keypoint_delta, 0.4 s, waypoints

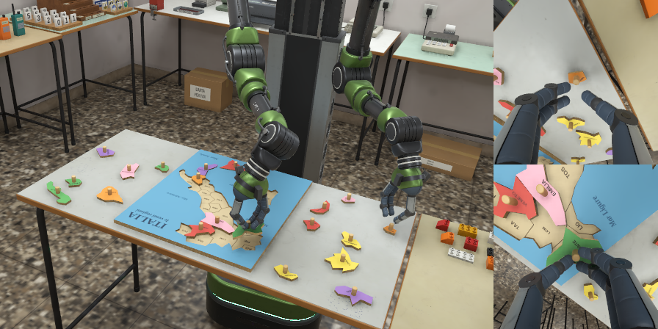R 55 755 1039, 3 100 5, 88 -5 47, 4, tips 0 -11 146, 12 12 147, -12 7 146. L 453 766 1125, -13 99 0, 44 5 -90, 16, tips 0 17 146, 12 -16 147, -12 -16 147. Base. Camera 828, 3 49 87, 100 -6 0

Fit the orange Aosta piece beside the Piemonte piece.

R503533503499500497491502493t500502499i500497499m500501500 L500524502502501495498501503t500500500i500500500m500500500
